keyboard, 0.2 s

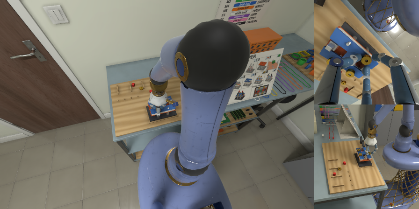R 7 612 366, 0 100 0, -87 0 -49, 30, tips 0 -23 147, 20 12 146, -20 12 146. Base. Head -15 57. Camera 729, 0 84 54, 100 0 0

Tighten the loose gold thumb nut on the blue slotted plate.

> f1 q22
